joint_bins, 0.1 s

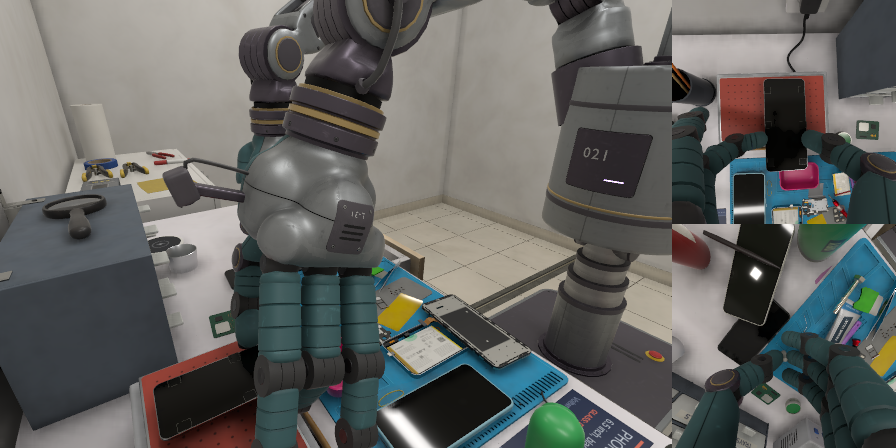R joints 7 76 10 49 -36 57 -114, 899 -191 813, 1 0 -100, -64 77 -1, 3, tips 0 -16 231, 37 8 232, 0 16 235, -37 8 232. L joints -4 83 -3 34 -20 44 100, 1049 88 858, 35 -5 -94, -4 -100 4, 54, tips 0 43 216, 37 -134 228, 0 -39 215, -37 -127 230. Torso joints 176. Camera 1126 373 1135, -48 -79 -39, -85 52 -2

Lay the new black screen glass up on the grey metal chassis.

128 126 128 129 128 129 128 0 128 128 128 128 128 128 128 128 128 128 128 128 127 127 128 128 128 129 128 49 128 128 128 128 129 129 128 128 128 128 128 128 128
